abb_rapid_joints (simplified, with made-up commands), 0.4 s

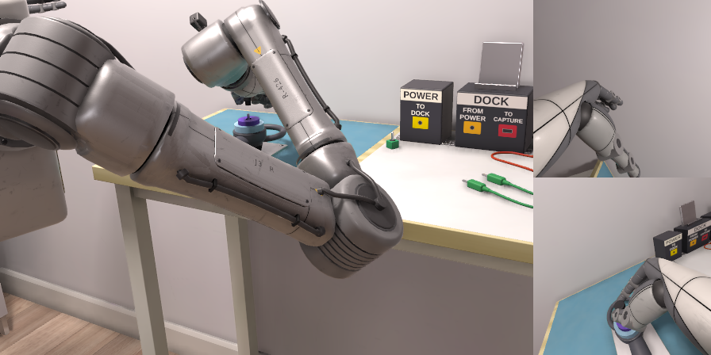R joints 47 24 -32 128 -156 89 -78, 544 74 910, 23 75 -62, 96 -29 -1, 5, tips 16 34 134, 17 63 135, 7 49 67, -11 47 60. L joints -11 43 73 126 -100 70 -90, 386 531 1107, 84 -54 4, -54 -83 17, 104, tips 9 10 133, 25 -112 135, 6 -113 135, -11 -113 131. Torso joints 568. Base. Camera -121 -846 1185, 56 75 -36, 78 -62 -7
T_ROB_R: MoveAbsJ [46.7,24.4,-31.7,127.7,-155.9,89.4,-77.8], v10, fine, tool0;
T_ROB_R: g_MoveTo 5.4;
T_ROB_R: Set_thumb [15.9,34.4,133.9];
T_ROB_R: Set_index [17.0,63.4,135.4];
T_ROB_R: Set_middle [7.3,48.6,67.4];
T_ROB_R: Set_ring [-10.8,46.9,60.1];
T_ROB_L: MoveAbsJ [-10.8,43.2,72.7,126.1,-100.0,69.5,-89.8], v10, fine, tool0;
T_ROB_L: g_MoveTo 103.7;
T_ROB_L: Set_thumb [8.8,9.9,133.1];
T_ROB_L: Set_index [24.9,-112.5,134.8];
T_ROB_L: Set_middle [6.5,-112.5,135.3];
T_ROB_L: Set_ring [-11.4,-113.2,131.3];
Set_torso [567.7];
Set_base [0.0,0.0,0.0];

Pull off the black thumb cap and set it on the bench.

T_ROB_R: MoveAbsJ [45.3,29.7,-26.1,124.5,-149.2,84.0,-82.8], v150, fine, tool0;
T_ROB_R: g_MoveTo 0.0;
T_ROB_R: Set_thumb [17.4,49.3,129.5];
T_ROB_R: Set_index [19.4,48.7,129.9];
T_ROB_R: Set_middle [7.2,48.6,67.3];
T_ROB_R: Set_ring [-10.8,47.0,60.1];
T_ROB_L: MoveAbsJ [-10.8,43.2,72.6,126.2,-100.1,69.5,-89.8], v10, fine, tool0;
Set_base [0.0,-0.1,0.0];
